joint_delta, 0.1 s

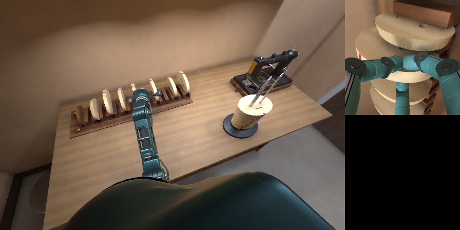R joints 21 18 99 -15 -36 -141, 647 -208 110, 74 -11 -67, -46 64 -61, 10, tips 0 -7 147, 7 4 149, -21 12 153. Torso joints 610. Base. Head -36 54. Camera 91 -44 695, 48 -35 -81, -59 -81 0

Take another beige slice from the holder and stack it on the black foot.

R508455600522482482490t500510493i481489485m531482481 B500500500
